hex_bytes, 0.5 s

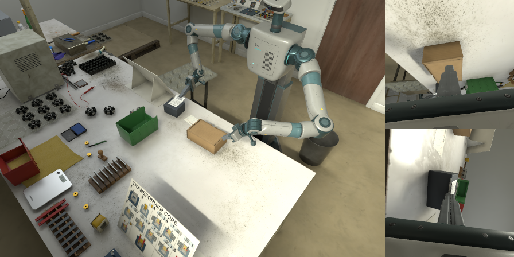R -98 1151 1492, -53 26 -80, -15 -97 -22, 0. L 183 1094 1014, -49 77 41, -64 0 -77, 0. Base. Camera 2015, 0 71 71, 100 1 0

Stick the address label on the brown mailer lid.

7FB8FA7A98947FF7F4FFF800804803800800800FFB800800800
